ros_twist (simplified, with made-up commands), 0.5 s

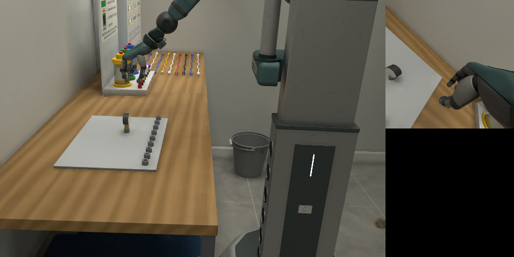R 18 638 157, 0 4 -100, -4 100 4, 18, tips 15 24 124, 15 70 125, 6 43 74. Base. Camera -1349 356 518, 93 4 -37, 5 -100 3

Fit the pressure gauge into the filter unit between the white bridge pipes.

twist: {linear: {x: 0.000, y: 0.000, z: 0.000}, angular: {x: 0.00, y: 0.00, z: 0.00}}
gripper: {position: 0.017}
thumb: {thumb_x: 0.000, thumb_y: 0.000, thumb_z: 0.000}
index: {index_x: 0.000, index_y: 0.000, index_z: 0.000}
middle: {middle_x: 0.000, middle_y: 0.000, middle_z: 0.000}
cmd_vel: {linear: {x: -0.229, y: 0.003}, angular: {z: -0.056}}
